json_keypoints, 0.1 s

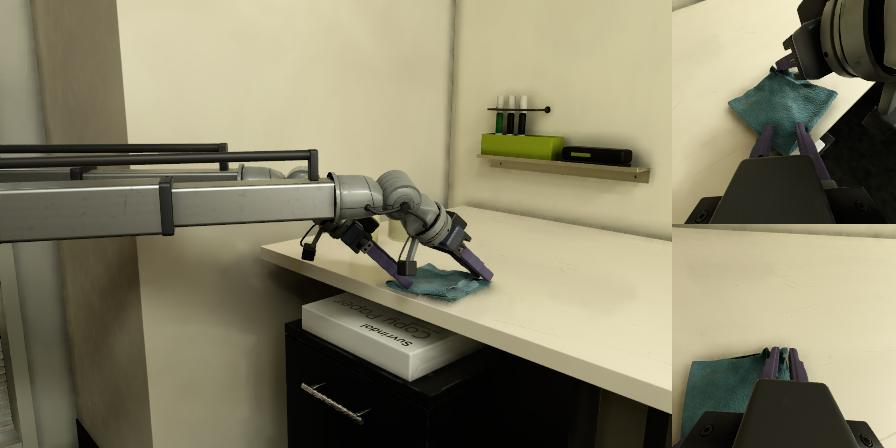R 958 -574 768, 76 -13 -64, -17 -98 0, 13. L 861 -482 757, 58 -45 -68, -61 -79 0, 32. Camera 149 -1140 1068, 63 74 -22, 76 -65 0
{"right": {"points": [866.9, -558.3, 844.6, 960.6, -558.0, 767.7, 954.8, -590.8, 767.7]}, "left": {"points": [791.6, -428.4, 839.5, 844.8, -502.5, 757.4, 876.5, -461.5, 757.3]}}

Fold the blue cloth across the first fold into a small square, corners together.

{"right": {"points": [866.1, -557.9, 843.9, 959.4, -557.6, 766.6, 953.6, -590.4, 766.6]}, "left": {"points": [791.9, -428.3, 839.0, 844.9, -502.4, 756.6, 876.7, -461.3, 756.5]}}
